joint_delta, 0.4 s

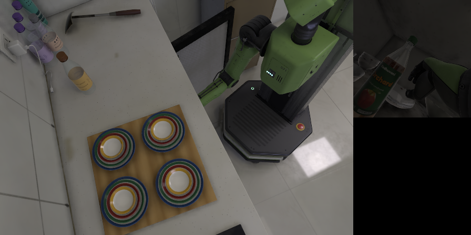R joints 4 10 94 -11 9, 627 -218 112, 77 -2 -64, 64 -1 77, 26, tips 15 26 125, 24 67 125, 6 68 125, -10 40 66. Torso joints 332. Base. Camera 714 230 1254, -19 -38 -90, -75 65 -11

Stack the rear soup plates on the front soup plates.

R547486331651486498t500501500i500499500m500499500r500500500 B500500500
